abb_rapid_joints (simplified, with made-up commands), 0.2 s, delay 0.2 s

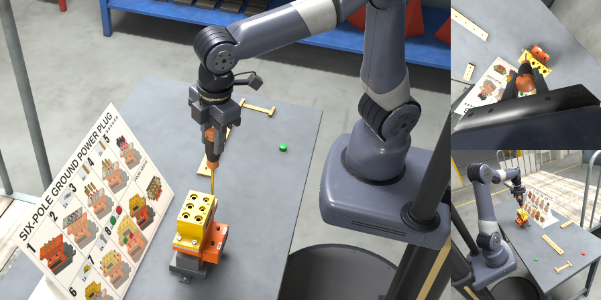R joints -37 23 78 0 78 163, 412 270 1123, 0 1 -100, -81 59 0, 31. Torso joints 541. Base. Camera 187 1100 1893, 17 -72 -68, -96 -27 4
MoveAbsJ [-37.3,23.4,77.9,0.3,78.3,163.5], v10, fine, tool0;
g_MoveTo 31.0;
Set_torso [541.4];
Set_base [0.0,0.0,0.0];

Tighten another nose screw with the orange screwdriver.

MoveAbsJ [-37.7,23.5,77.6,0.3,78.8,111.5], v10, fine, tool0;
g_MoveTo 21.3;
Set_base [-0.1,-0.1,0.0];
